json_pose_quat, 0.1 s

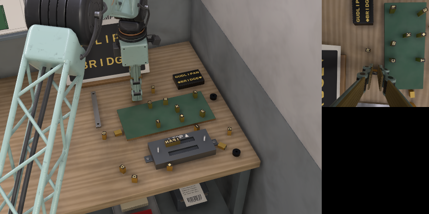R 880 381 37, 0 0 -100, -71 -71 0, 15. Base. Camera 30 -366 1077, 57 43 -70, 59 -81 -1
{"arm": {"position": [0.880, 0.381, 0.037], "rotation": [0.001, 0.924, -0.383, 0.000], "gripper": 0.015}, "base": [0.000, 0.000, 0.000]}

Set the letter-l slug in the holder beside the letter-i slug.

{"arm": {"position": [0.880, 0.381, 0.046], "gripper": 0.000}}
